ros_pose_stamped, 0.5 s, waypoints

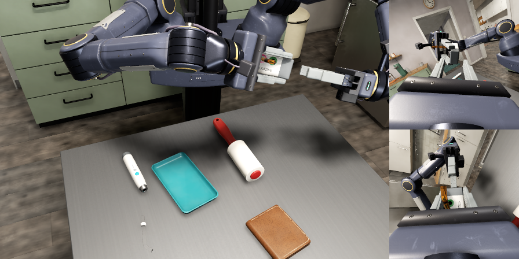R 514 37 283, -12 93 -36, 42 -28 -86, 43. L 520 99 269, -29 -95 16, -86 18 -48, 44. Camera 1110 -258 710, -71 13 -69, 17 99 1
right_pose: {position: {x: 0.5143, y: 0.0368, z: 0.2831}, orientation: {x: -0.795, y: -0.212, z: -0.077, w: 0.562}}
right_gripper: {position: 0.0433}
left_pose: {position: {x: 0.5200, y: 0.0990, z: 0.2685}, orientation: {x: 0.244, y: -0.601, z: 0.592, w: 0.478}}
left_gripper: {position: 0.0442}

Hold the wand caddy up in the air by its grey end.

right_pose: {position: {x: 0.5141, y: 0.0368, z: 0.2840}, orientation: {x: -0.795, y: -0.215, z: -0.076, w: 0.561}}
right_gripper: {position: 0.0337}
left_pose: {position: {x: 0.5181, y: 0.0909, z: 0.2702}, orientation: {x: 0.244, y: -0.601, z: 0.592, w: 0.478}}
